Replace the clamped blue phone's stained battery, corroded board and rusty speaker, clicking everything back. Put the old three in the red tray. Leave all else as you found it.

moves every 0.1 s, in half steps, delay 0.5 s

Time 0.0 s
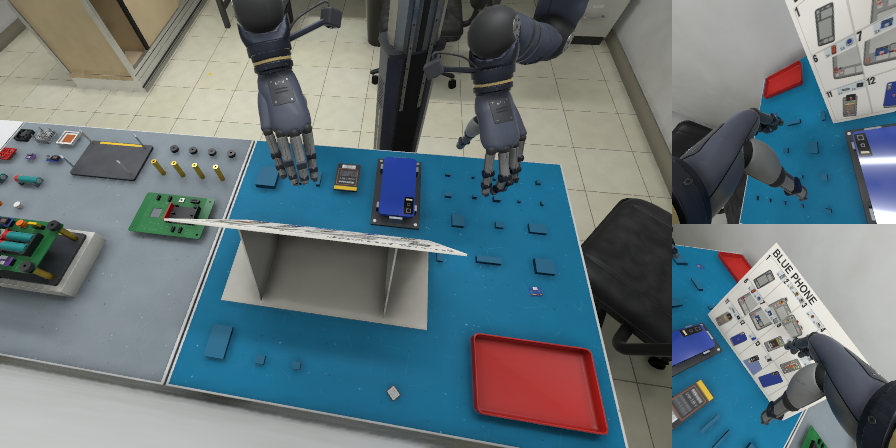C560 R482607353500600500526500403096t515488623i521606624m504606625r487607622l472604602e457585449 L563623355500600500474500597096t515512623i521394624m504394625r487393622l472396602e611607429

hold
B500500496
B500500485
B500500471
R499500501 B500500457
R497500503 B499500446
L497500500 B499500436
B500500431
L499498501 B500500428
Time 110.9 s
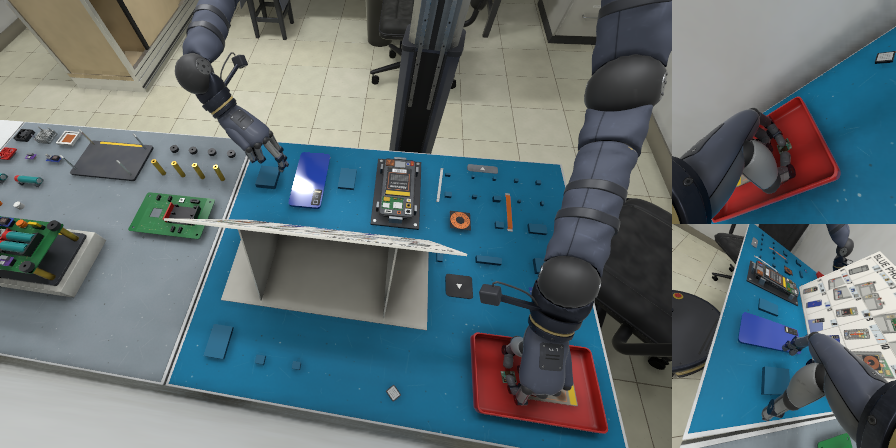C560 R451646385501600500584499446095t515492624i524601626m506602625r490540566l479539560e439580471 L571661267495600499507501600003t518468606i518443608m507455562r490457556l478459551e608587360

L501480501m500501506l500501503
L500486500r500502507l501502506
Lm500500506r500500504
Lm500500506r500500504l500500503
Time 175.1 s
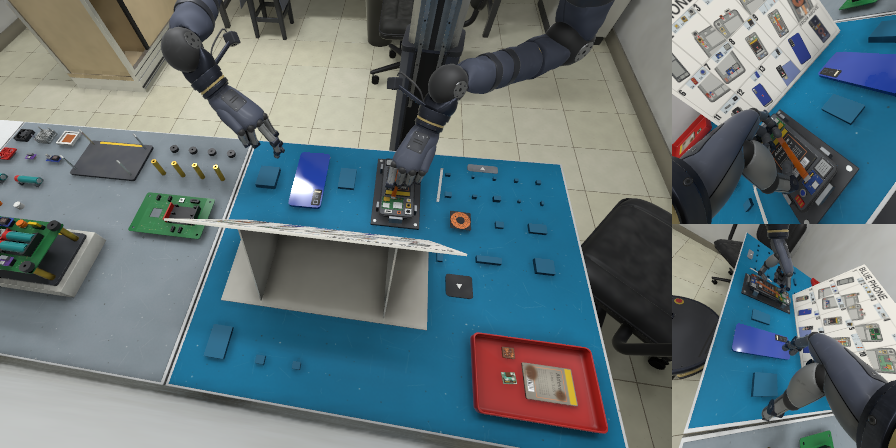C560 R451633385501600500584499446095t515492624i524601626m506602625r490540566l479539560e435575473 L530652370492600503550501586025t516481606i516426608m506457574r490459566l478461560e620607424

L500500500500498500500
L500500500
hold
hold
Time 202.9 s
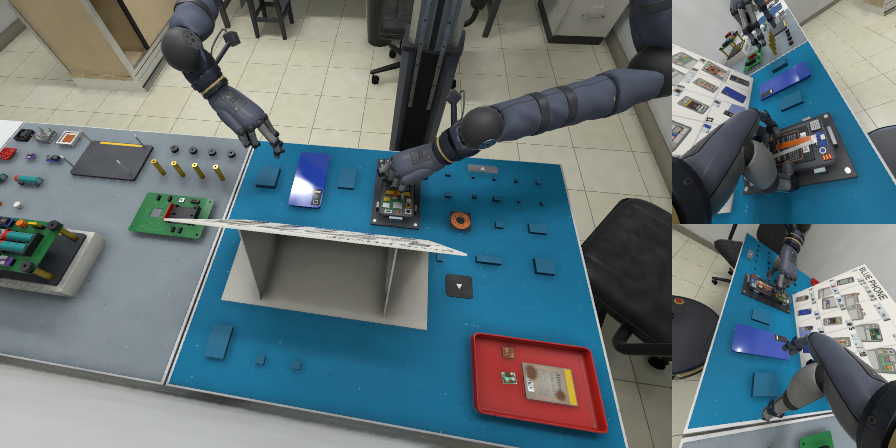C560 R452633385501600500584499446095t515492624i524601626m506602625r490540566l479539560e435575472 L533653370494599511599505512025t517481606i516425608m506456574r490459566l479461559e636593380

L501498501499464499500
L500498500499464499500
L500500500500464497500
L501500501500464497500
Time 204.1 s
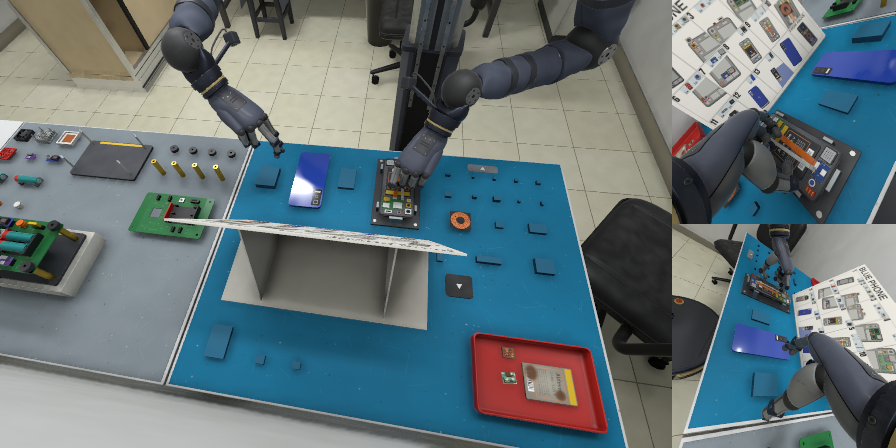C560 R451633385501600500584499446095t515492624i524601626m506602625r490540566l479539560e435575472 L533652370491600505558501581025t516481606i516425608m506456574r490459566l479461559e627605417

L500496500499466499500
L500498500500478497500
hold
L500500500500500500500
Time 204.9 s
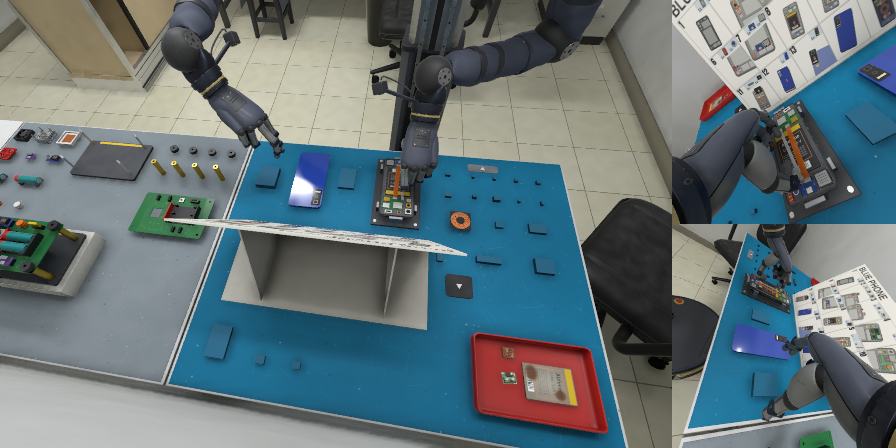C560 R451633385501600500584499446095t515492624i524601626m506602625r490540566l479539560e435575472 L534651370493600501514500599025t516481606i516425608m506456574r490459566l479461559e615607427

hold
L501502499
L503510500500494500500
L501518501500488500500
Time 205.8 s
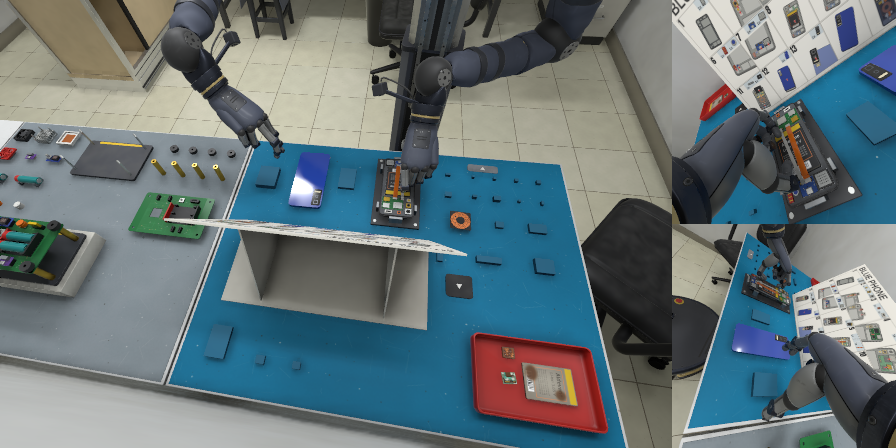C560 R451633385501600500584499446095t515492624i524601626m506602625r490540566l479539560e435575473 L534652370493600501513500599025t516481606i516425608m506456574r490459566l479461559e614607428

L501514499t500500501e507502490
L501520499
L501524499
hold
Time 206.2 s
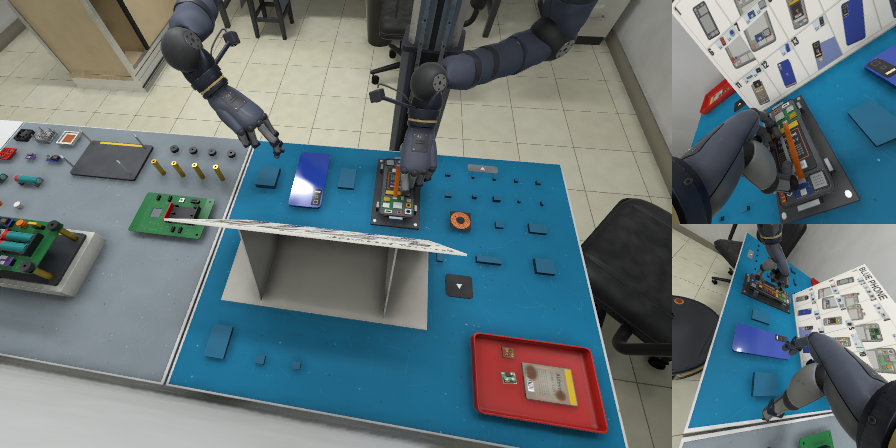C560 R451633385501600500584499446095t515492624i524601626m506602625r490540566l479539560e435575472 L534655370493600500509500600025t516481606i516425607m506456574r490459566l479461559e613607428

L501522499
L501512499i500501501
L503504500i500501502
L501502499
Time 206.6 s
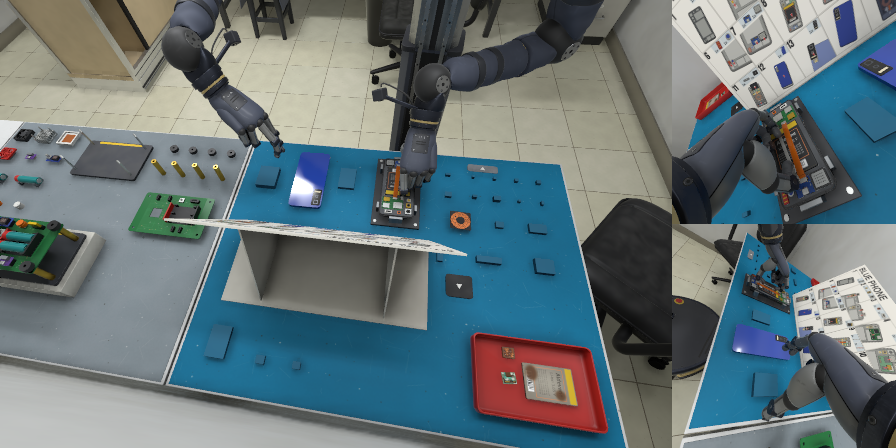C560 R452633385501600499584499446095t515492624i524601626m506602625r490540566l479539560e435575472 L533655370492600501514501599025t517481606i516425607m506456574r490459566l479461559e615607427

hold
L503504500
hold
hold
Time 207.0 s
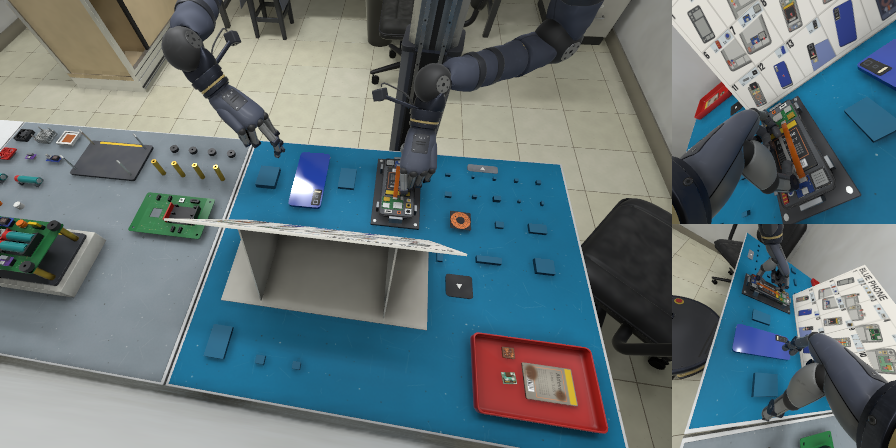C560 R452633385501600499584499446095t515492624i524601626m506602625r490540566l479539560e435575473 L533655370492600501514500599025t517480606i516425607m506456574r490459566l479461559e615607427

L503498500
L503494500i500499500
L500494500
Li500500499
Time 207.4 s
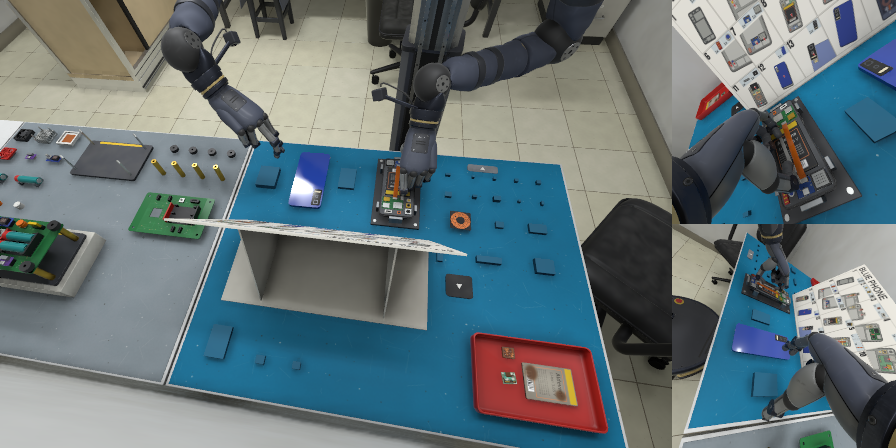C560 R451633385501600500584499446095t515492624i524601626m506602625r490540566l479539560e435575473 L533655370493600501514500599025t517481607i516426608m506456574r490459566l479461559e615607427

L500504500t500500499i500500499
L500512500
L500516500
L500518500
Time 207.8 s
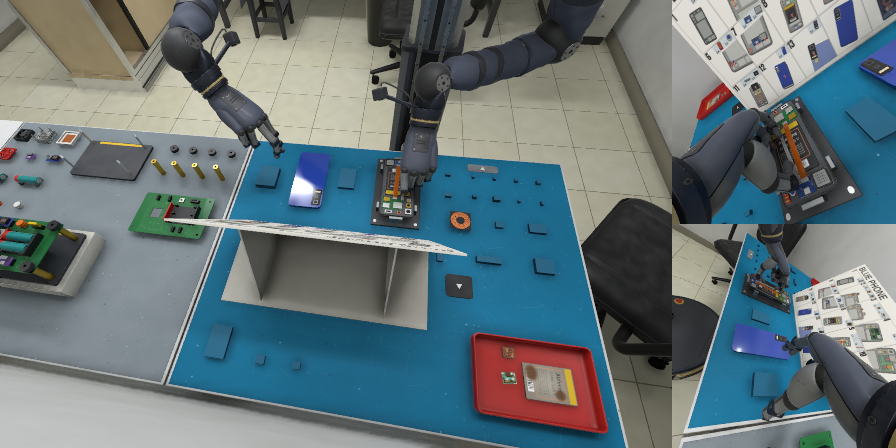C560 R451633385501600500584499446095t515492624i524601626m506602625r490540566l479539560e435575473 L534654370493600501514500599025t517481607i516426609m506456574r490459566l479461559e615607427

L501524499501500499500
L501528499i500500501
L501530499
L501526499t500497500i500504500m500500499r500500499l500500499
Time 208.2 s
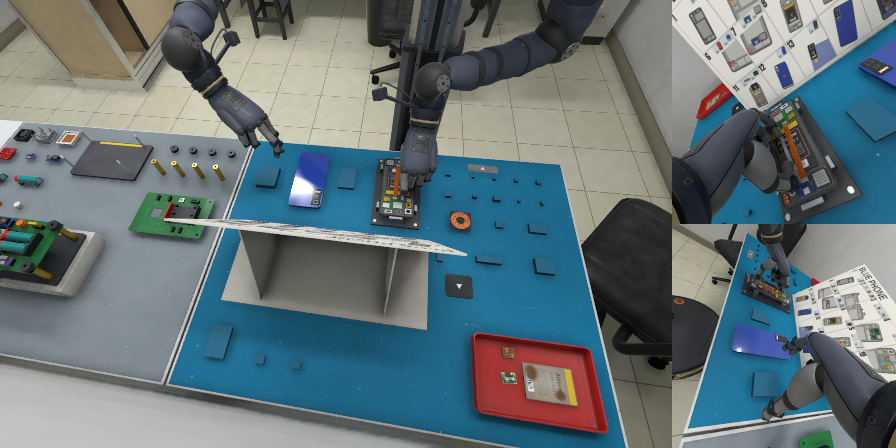C560 R451633385501600500584499446095t515492624i524601626m506602625r490540566l479539560e435575473 L534655370493600501514500599025t517481607i516426608m506456574r490459566l479461559e615607427

L501516499t501493499i501507499m500500497r500500497l500500497
L501504499t501491498i502509498
L501500499i501507499m500500497r500500497
Lt501504501i499494502m500500503r500500502l500500502
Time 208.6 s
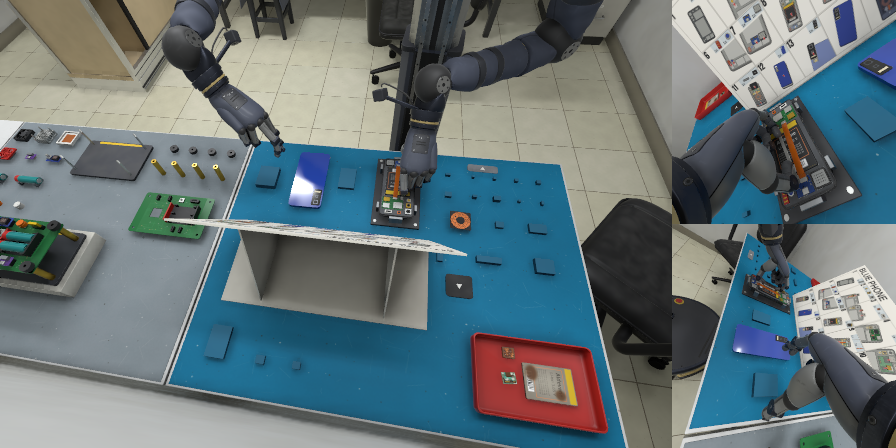C560 R452633385501600499584499446095t515492624i524601626m506602625r490540566l479539560e435575472 L534655370492600501515500599025t516481606i516425606m506456574r490459566l479461559e615607427

Lt499508502r500500502l500500502
hold
Lt500505501r500500502l500500501
L500502500500502500500t501504501
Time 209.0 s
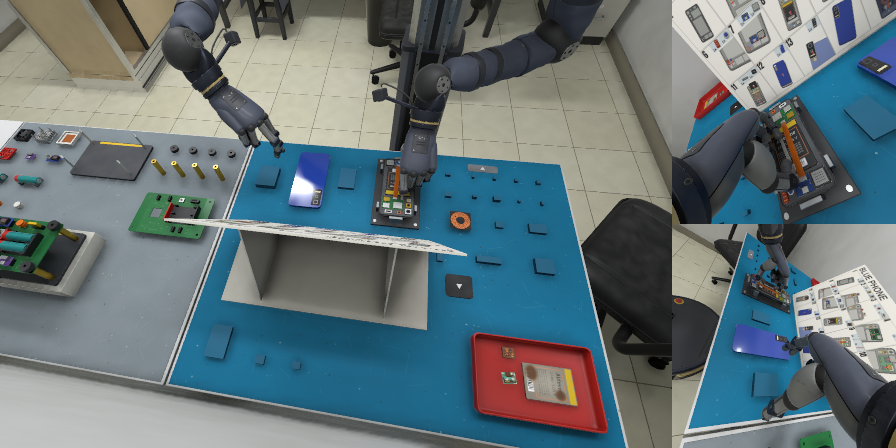C560 R451633385501600500584499446095t515492624i524601626m506602625r490540566l479539560e435575473 L534655370493600502515499599018t516477605i517431605m506456571r490459564l479461557e615608427

L500504500500504500500i499499501
L501504499500506500500
L501504501500510500500
L501504501500510500500
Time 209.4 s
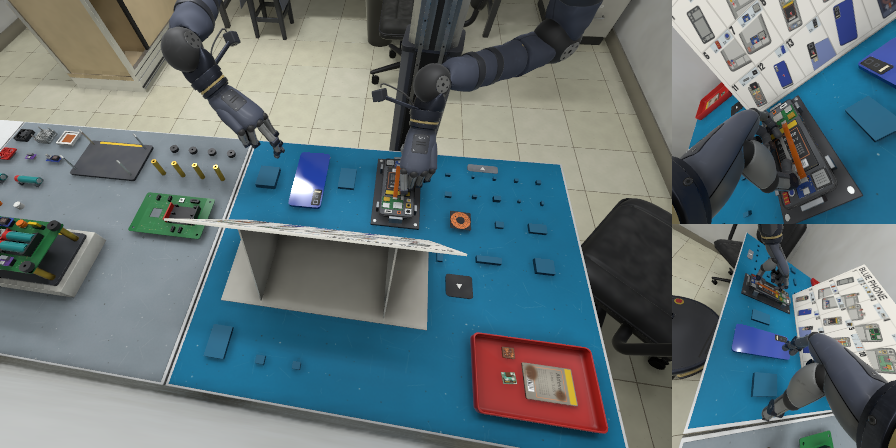C560 R452633385501600500584499446095t515492624i524601626m506602625r490540566l479539560e435575473 L534655370493600501515500599023t516479606i517426607m506456574r490459565l479461559e615607427

L501504501500508500500
Li500499501
Lt500501500
hold
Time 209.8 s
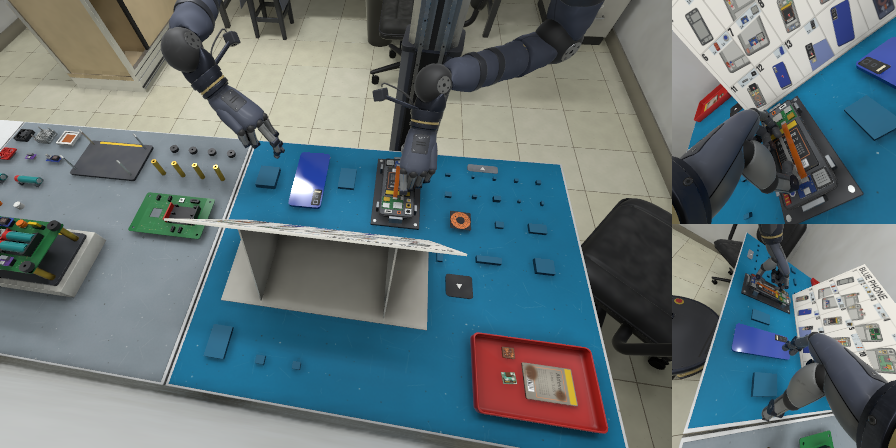C560 R451633385501600500584499446095t515492624i524601626m506602625r490540566l479539560e435575473 L534655369493600501517500599025t517481606i516426607m506456574r490459566l478461559e616607426

hold
L500500500t498503500i499497500
L500496500e502500493
L500492500i499497500
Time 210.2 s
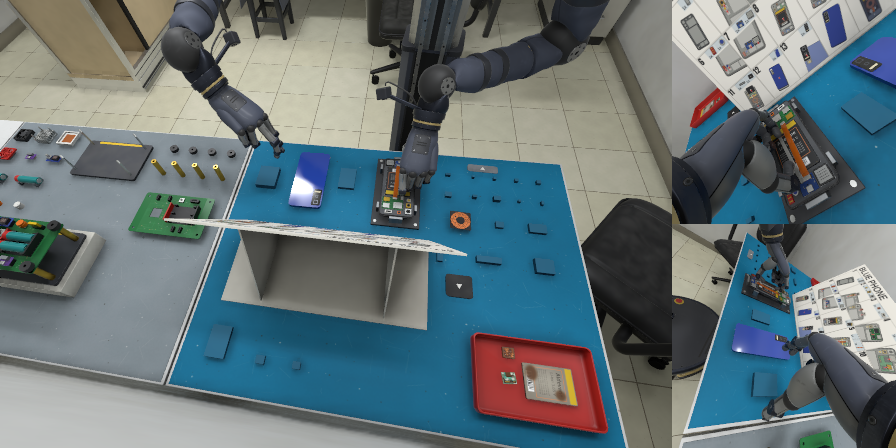C560 R451633385501600500584499446095t515492624i524601626m506602625r490540566l479539560e435575473 L534655370493600502522500597026t518482606i516425608m506456574r490459566l478461559e617607425

L500490503500498500500t499500500i500499500
L494494511496496504500t500499500i500501500
L490498521493492510500
L490500524493490510500
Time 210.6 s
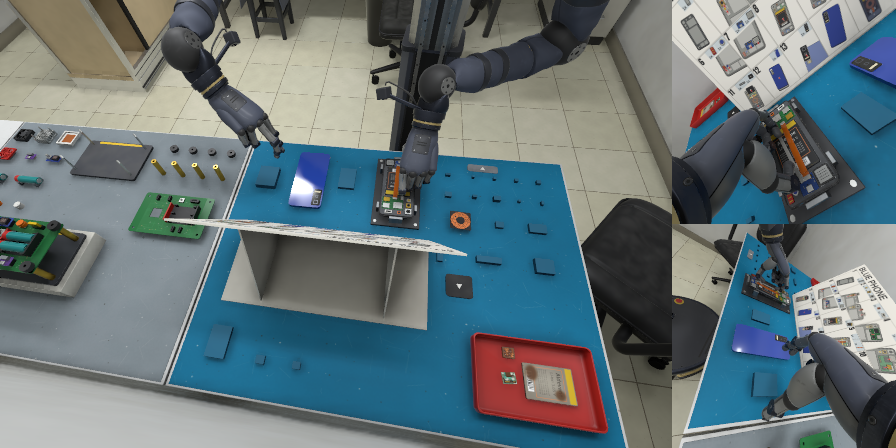C560 R452633385501600500584499446095t515492624i524601626m506602625r490540566l479539560e435575473 L534655370493600502523500597027t518482606i516425608m506456574r490459566l478461559e618607425

L490500521493492510500
L493502513496494507500
L498508504
L500508500500500500500
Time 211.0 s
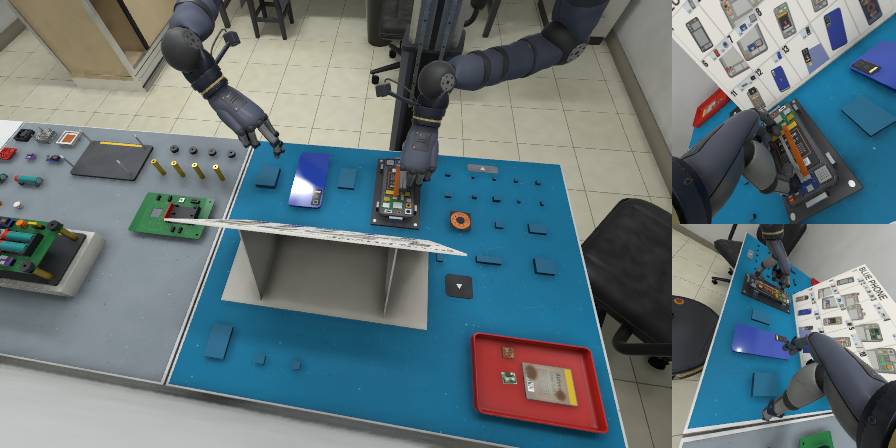C560 R451633385501600500584499446095t515492624i524601626m506602625r490540566l479539560e435575473 L533653370492600500521501598029t516484607i516422608m506456574r490459566l478461559e618607426

L501508499
L504504499
hold
L506500500
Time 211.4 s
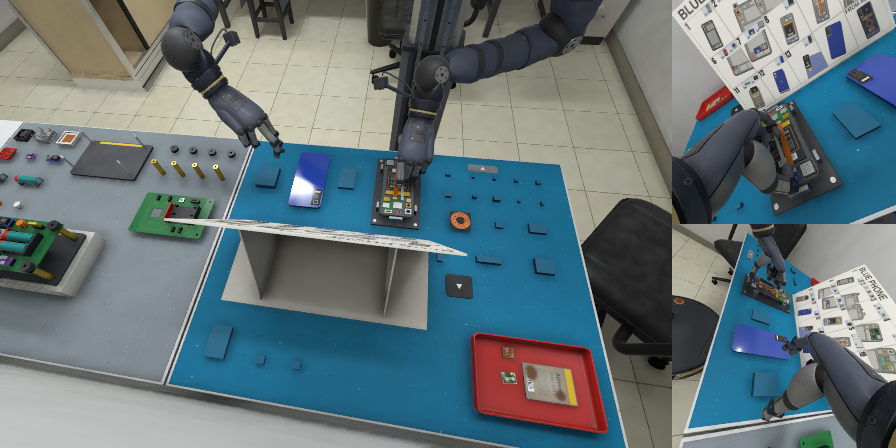C560 R451633385501600500584499446095t515492624i524601626m506602625r490540566l479539560e435575473 L531653375485599495515507599028t516483607i516423608m506456574r490459566l478461559e618606432

L507500499
hold
L503500500
hold
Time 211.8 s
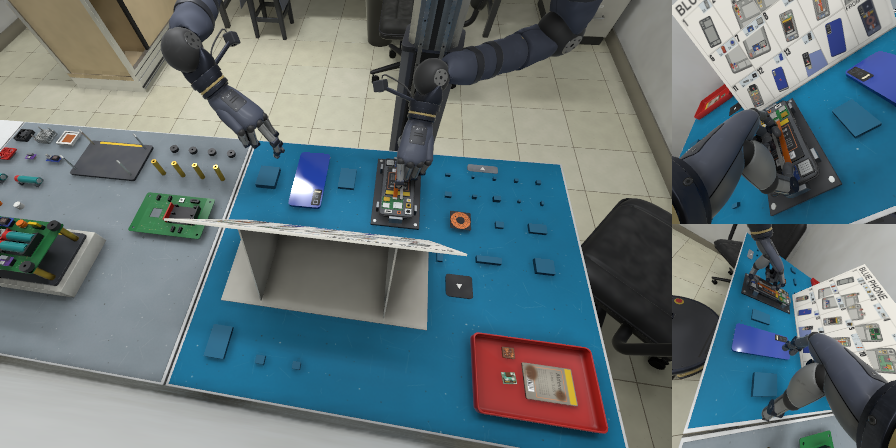C560 R451633385501600500584499446095t515492624i524601626m506602625r490540566l479539560e435575472 L531655375485599495515507599028t516483607i516423608m506456574r490459566l478461559e618606432

hold
hold
L500494500
L500490497
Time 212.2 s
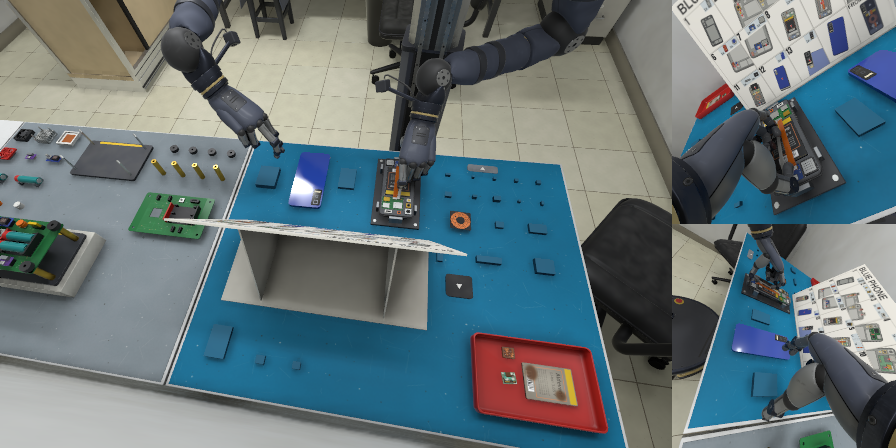C560 R451633385501600500584499446095t515492624i524601626m506602625r490540566l479539560e435575473 L532655374485599495515507599028t516483607i516423608m506456574r490459566l478461559e619606432

L502494490503506494500
L505500482505512487500
L506502477505514485500
L505502479505514485500
L502504487
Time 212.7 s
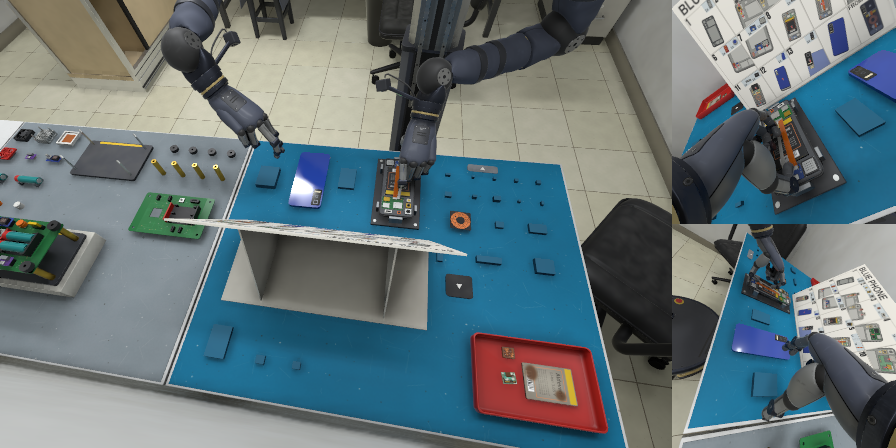C560 R451633385501600500584499446095t515492624i524601626m506602625r490540566l479539560e435575473 L532654374485599495515507599028t516483607i516423608m506456574r490459566l478461559e619606432

L502506496
L501506501
L501504501
L501504501501500499500
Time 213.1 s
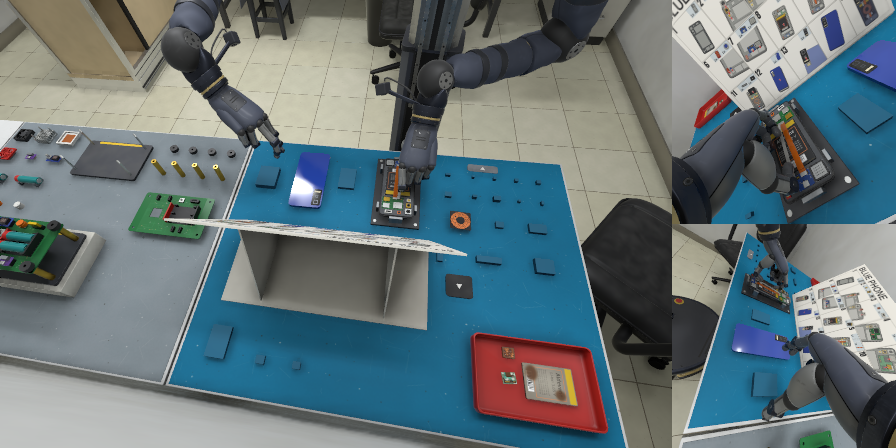C560 R451633385501600500584499446095t515492624i524601626m506602625r490540566l479539560e435575473 L533654371493600498522503597028t516483607i516423608m506456574r490459566l478461559e618607427

hold
L500504500500496500500
L500504500500490500500
L501502501500488500500
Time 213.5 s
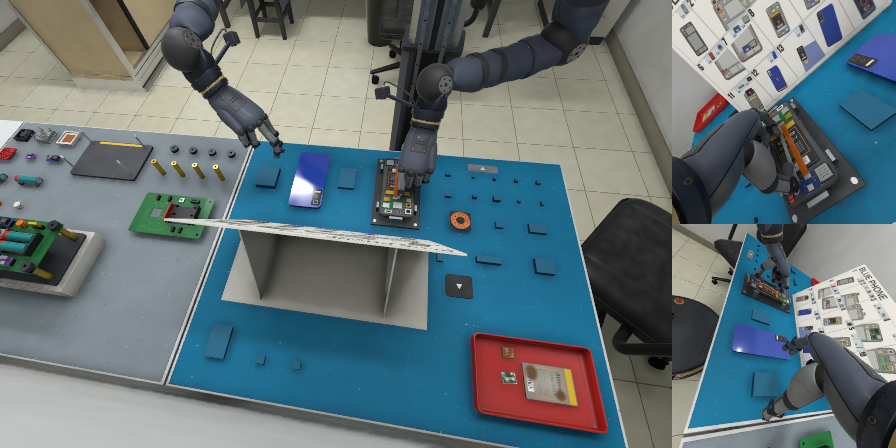C560 R451633385501600500584499446095t515492624i524601626m506602625r490540566l479539560e435575473 L534655370496600499526502597028t516483607i516423608m506456574r490459566l478461559e617607425

L501502501500488500500
L500504500500490500500t500500499e491500503
L500504500500492500500
L500502500500494500500
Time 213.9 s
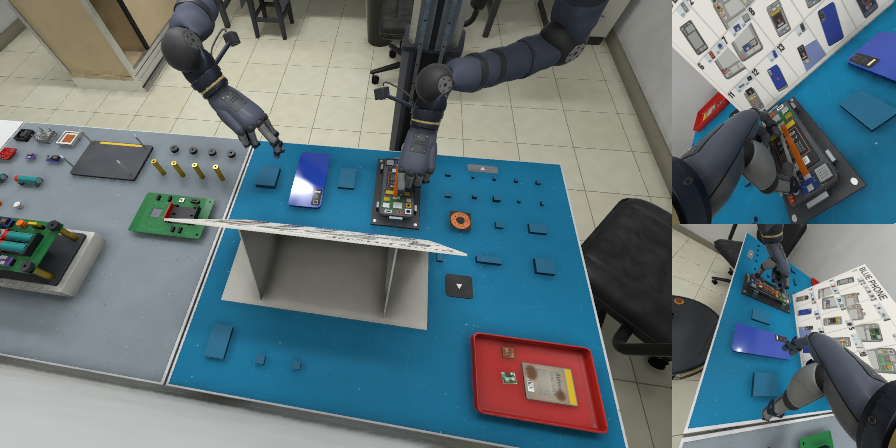C560 R451633385501600500584499446095t515492624i524601626m506602625r490540566l479539560e435575473 L534655370496600500525501597028t516483607i516424607m506456574r490459566l478461559e617607425

hold
hold
Lt500501500
L500504500
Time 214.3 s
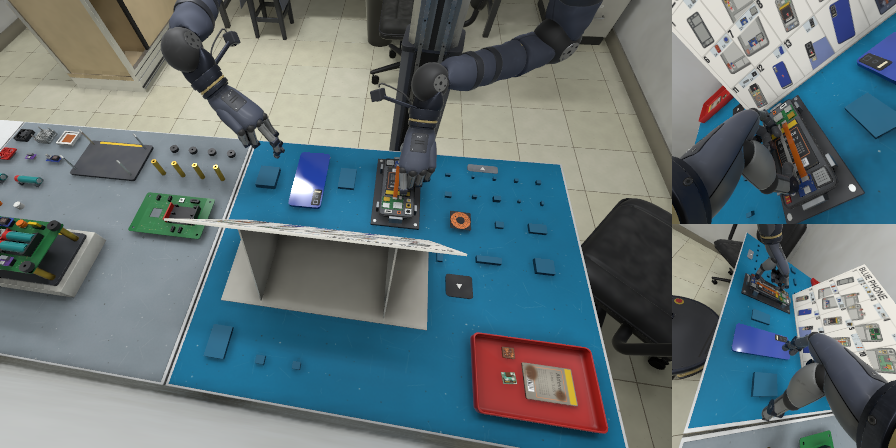C560 R451633385501600500584499446095t515492624i524601626m506602625r490540566l479539560e435575472 L534655370496600499516501599027t516482606i516424607m506456574r490459566l478461559e615607427

L500506500
L500510500
L501514501
L501518501
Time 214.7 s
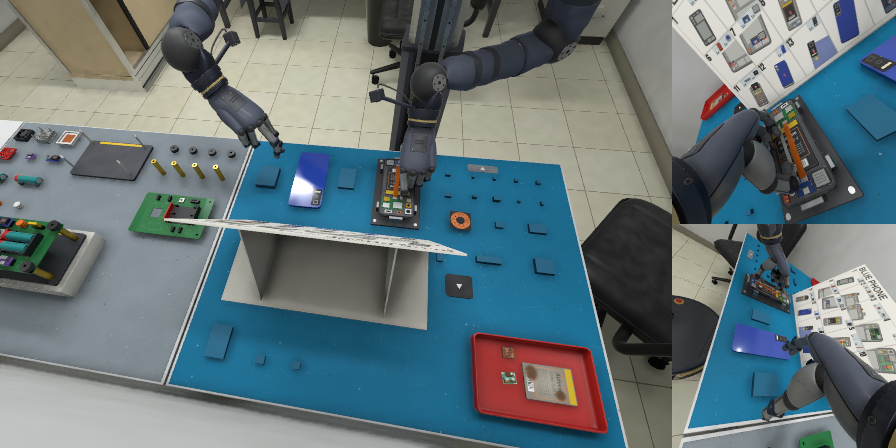C560 R451633385501600500584499446095t515492624i524601626m506602625r490540566l479539560e435575472 L534655370496600499514501599027t516482606i516424607m506456574r490459566l478461559e614607427

L500524500
L500524500
hold
L500518500t501502501
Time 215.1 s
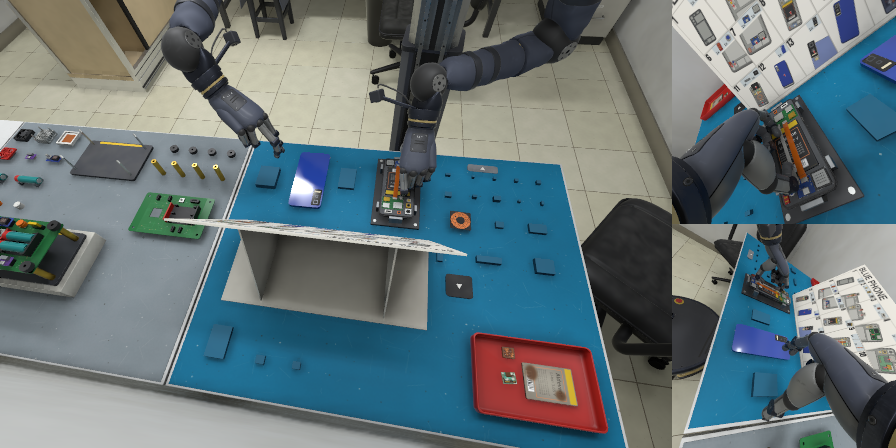C560 R452633385501600500584499446095t515492624i524601626m506602625r490540566l479539560e435575472 L534655370496600499514502599027t516482606i516424607m506456574r490459566l478461559e614607427

L501508501
L501502501t501503501i500500502
L501502501t501503501
hold
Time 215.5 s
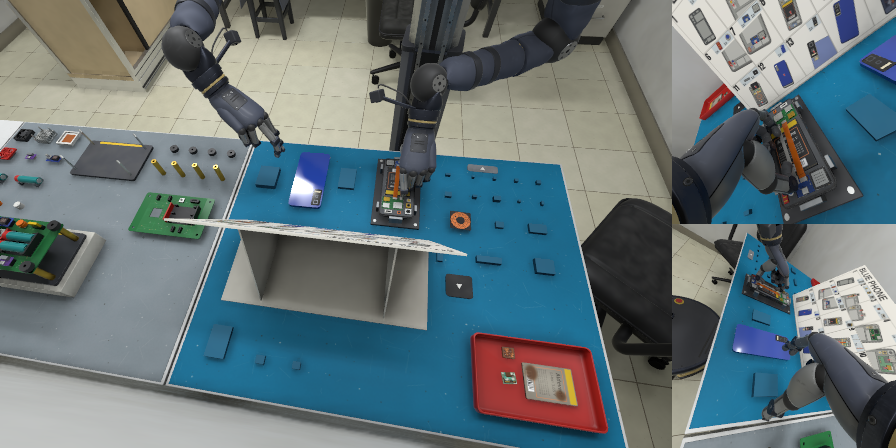C560 R452633385501600499584499446095t515492624i524601626m506602625r490540566l479539560e435575472 L534655370495600499514501599027t515482606i516423607m506456574r490459566l478461559e614607427

Lt501502500
Lt501501500
L500492500t500503500i499497500
L501468499
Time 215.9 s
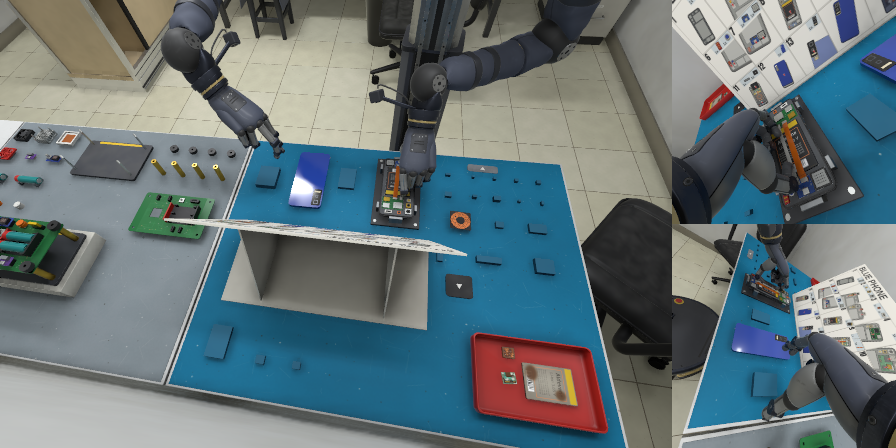C560 R451633385501600500584499446095t515492624i524601626m506602625r490540566l479539560e435575472 L534655370496600500514501599027t516482606i516424607m506456574r490459566l478461559e614608427

L514450483t500501500e512500483
L535450461i500500499e536500448
L554462440501500501500t499499500e548498443
L565480429e545494463
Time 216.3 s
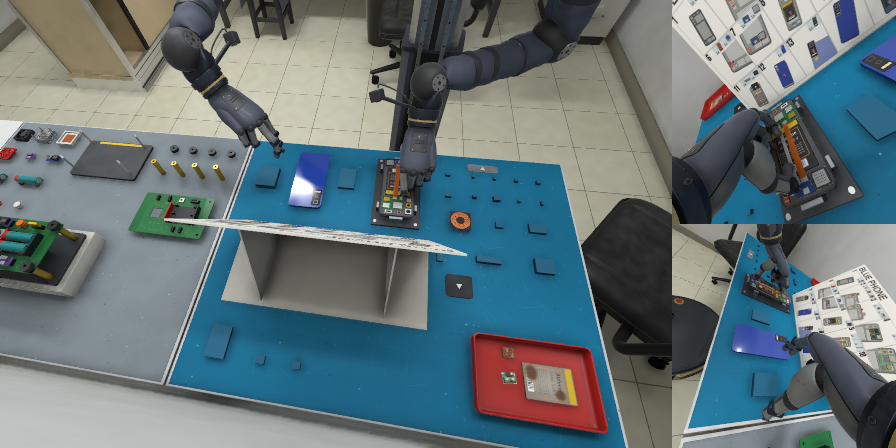C560 R451633385501600500584499446095t515492624i524601626m506602625r490540566l479539560e435575473 L534655370496600499514501599029t516484607i516424608m506456574r490459566l478461559e614607427

L565492424
L560498421501500501500
L550498416
L541500410
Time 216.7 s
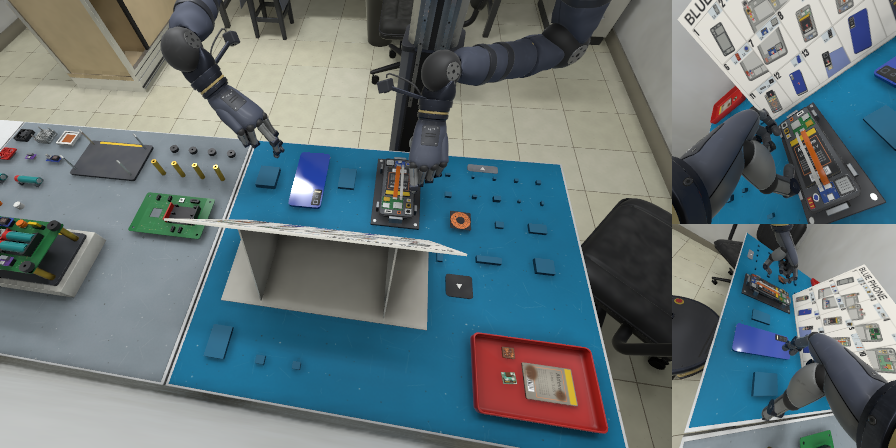C560 R451633385501600500584499446095t515492624i524601626m506602625r490540566l479539560e435575473 L539645364496600499514501599031t516485607i516421608m506456574r490459566l478461559e617607423

L532500403
L520500400501500501500
L511502401e492488431
L506508403
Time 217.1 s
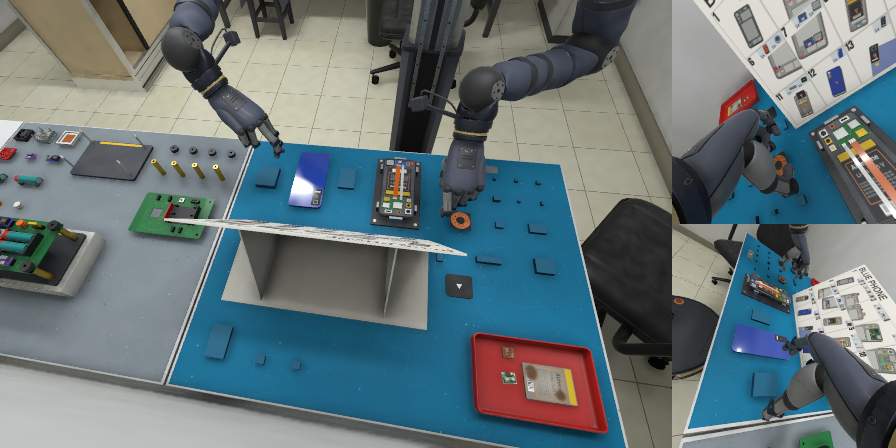C560 R451633385501600500584499446095t515492624i524601626m506602625r490540566l479539560e435575473 L552644347495600501514500599031t515485607i516422608m506456574r490459566l478461559e626606414

L505524412499500501500
L500546431500500503500
L502556456
L500550483
